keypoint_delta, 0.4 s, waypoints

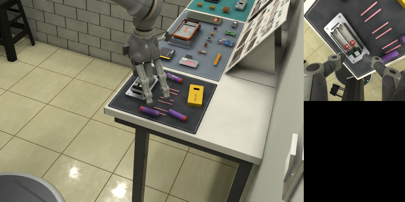R 8 677 947, 0 99 13, 47 11 -88, 39, tips 0 -32 176, 30 124 157, 0 30 178, -30 124 157. Camera 751, 4 63 77, 100 -7 0

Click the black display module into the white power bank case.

R507501500494500497481501501t500500500i500499501m500500500r500499501
